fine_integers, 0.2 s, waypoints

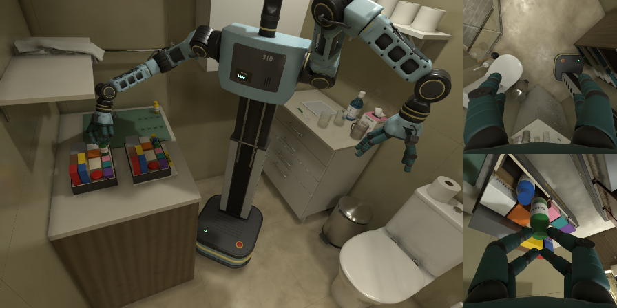R 379 -572 147, 47 5 -88, -6 100 2, 17, tips 18 -16 130, 19 17 131, -19 8 128, -19 -9 128. L 325 464 461, 0 0 -100, 0 -100 0, 112, tips 19 66 131, 19 -66 131, -19 -66 131, -19 66 131. Base. Camera 1005 190 863, -75 -19 -64, -35 93 13
37858,-57186,14670,-677,26447,471,1724,1849,-1645,13024,1857,1699,13083,-1857,834,12817,-1857,-895,12797,32548,46397,46131,31416,-7,-30,11170,1858,6606,13106,1857,-6613,13102,-1857,-6612,13102,-1857,6610,13103,0,0,0

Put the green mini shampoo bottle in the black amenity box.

37665,-57324,13363,-670,26449,465,246,1849,-1089,12832,1857,694,12729,-1857,805,12804,-1857,-868,12785,32572,46390,46126,31413,-7,-39,11170,1858,6606,13106,1857,-6613,13102,-1857,-6612,13102,-1857,6610,13103,-8,-9,1
